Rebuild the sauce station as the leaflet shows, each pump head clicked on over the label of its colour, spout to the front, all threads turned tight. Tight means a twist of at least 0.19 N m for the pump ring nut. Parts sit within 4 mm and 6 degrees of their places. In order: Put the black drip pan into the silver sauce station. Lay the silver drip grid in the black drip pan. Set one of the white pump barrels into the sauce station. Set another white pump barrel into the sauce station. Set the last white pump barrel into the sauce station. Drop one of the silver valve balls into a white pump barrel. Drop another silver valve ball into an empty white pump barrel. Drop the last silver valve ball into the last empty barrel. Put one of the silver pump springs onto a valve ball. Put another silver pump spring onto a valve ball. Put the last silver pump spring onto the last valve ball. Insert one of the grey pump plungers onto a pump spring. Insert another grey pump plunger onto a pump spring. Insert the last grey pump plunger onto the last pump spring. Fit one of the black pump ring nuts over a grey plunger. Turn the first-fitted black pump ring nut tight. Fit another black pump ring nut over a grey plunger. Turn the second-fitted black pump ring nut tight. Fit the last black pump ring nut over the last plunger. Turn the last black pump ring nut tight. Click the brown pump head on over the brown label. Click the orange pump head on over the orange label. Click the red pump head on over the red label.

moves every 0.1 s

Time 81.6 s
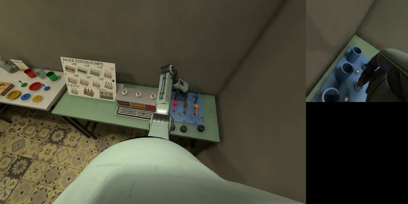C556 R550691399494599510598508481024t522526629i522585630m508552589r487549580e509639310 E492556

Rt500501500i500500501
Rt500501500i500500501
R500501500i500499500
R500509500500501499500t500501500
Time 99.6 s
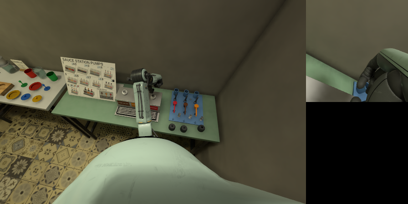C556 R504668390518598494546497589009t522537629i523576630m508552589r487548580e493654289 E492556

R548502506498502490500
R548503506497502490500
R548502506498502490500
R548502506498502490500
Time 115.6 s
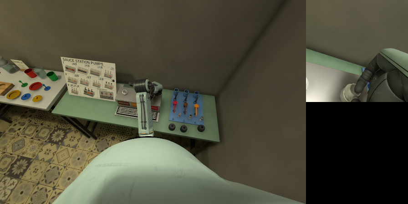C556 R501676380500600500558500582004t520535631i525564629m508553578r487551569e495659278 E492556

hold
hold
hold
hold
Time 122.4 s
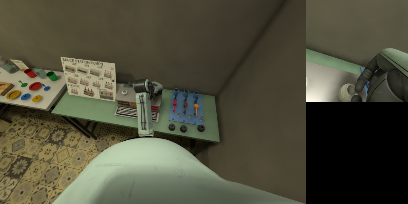C556 R501674378500600500558500582000t522541629i525568630m508553581r487550572e495659277 E492556

R501501508
R501502506
R500501504
hold
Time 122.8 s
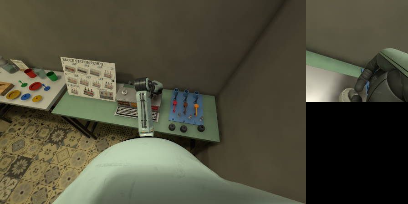C556 R501675381500600499558501582000t522541629i525568630m508553581r487550572e495659279 E492556

hold
hold
R501500501
R502501502
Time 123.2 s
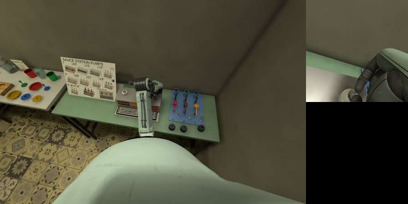C556 R502675382500600500558500582000t522541629i525568630m508553581r487550572e495659279 E492556

R501503502
R500504501
hold
hold
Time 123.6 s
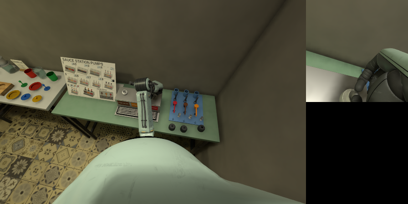C556 R502676382500600500558500582000t522541629i525568630m508553581r487550572e495659279 E492556

hold
Rt500502499i500498499
Rt500501500i500499500
Rt500499500i500501500
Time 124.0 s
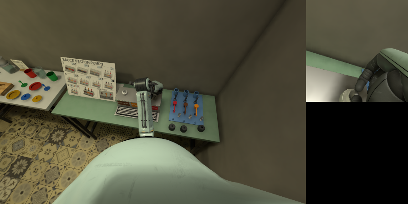C556 R502676382500600500558500582001t522541629i525568631m508553581r487550572e495659279 E492556

hold
Rt500498500i500502500
Rt500496500i499506500m500500504r500499503
Ri499506500m500499506r500499505
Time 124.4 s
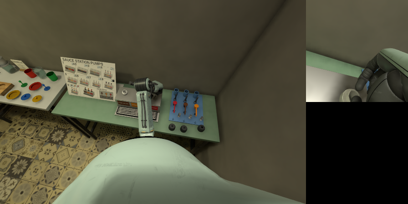C556 R502676382500600500558500582004t522539629i525570631m508553582r487549573e495659279 E492556

Rt501499499i499505500m500500506r500499506
Rm500500504
hold
R500495500m499500502r500500501
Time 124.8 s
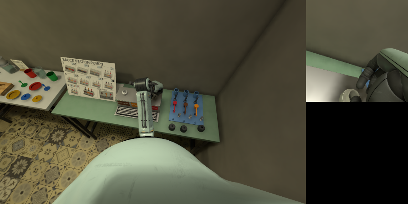C556 R502676382500600500558500582007t523538628i524575631m508553588r487548579e495659279 E492556

R500486500
R500480500
R500480500
R500487500
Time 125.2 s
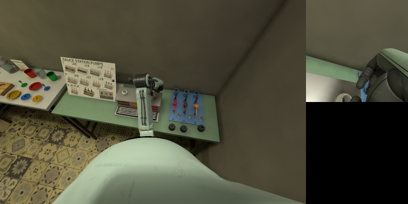C556 R502669382500600500558500582007t523538628i524575631m507552590r487548579e495657282 E492556

R500494500
hold
hold
hold
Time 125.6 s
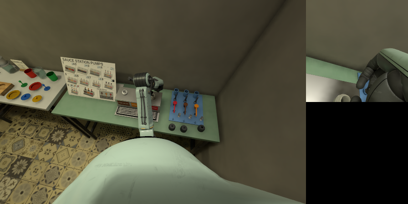C556 R502667382500600500558500582007t523538628i524575631m507552590r487548579e495657283 E492556

Rt500496506i499505507
Rt500483516i496520517
Rt501464520i496538518
Rt499460514i497538510
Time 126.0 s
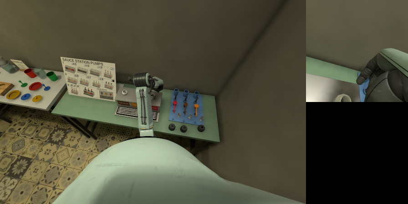C556 R502667382500600500558500582047t523512648i519605650m507553590r487548579e495657283 E492556

Rt498471505i500528501
Rt497483498
Rt498492498
Ri500501500
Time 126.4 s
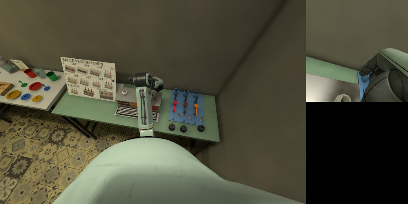C556 R502667382500600500558500582080t520489648i520625649m507553590r487548579e495657283 E492556

hold
R502500499t500501500i500494501
R509500495t500505501i500491501
R518501491500501500500t500508501i500490501
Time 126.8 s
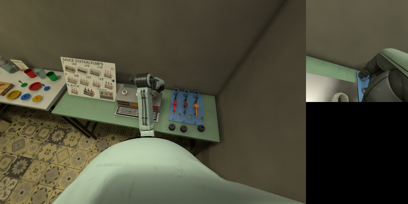C556 R505667380500600500558500581075t520490648i520616651m507553590r487548579e495657282 E492556

R528503486500502500500t499510501i499492499
R536506481500502500500t499510500i499492499
R540511479500502500500t500510500i500491500
R540515479500502500500t500511500i500490500
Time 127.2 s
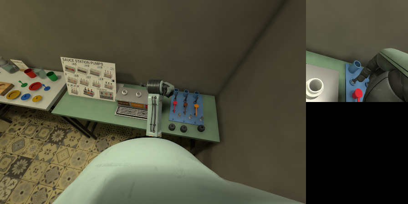C556 R520671372500600500560500580056t520503649i519605650m507553590r487548579e500660275 E492556

R539519480500502500500t500511500i500489500
R538522480500502500500t500511500i500489500
R537524480500502499500t500510500i500489500
R536524481500502499500t500510500i500489500
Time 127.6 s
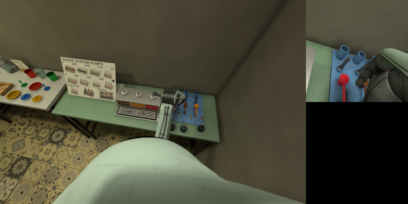C556 R535680364499600500562501578039t520515649i519593650m507553590r487548579e503663264 E492556

R534523482500502499500t500510500i501489500
R531521484500502499500t500510500i500495500
R523515488500502500500t500510500i500495500
R515510492t500499500
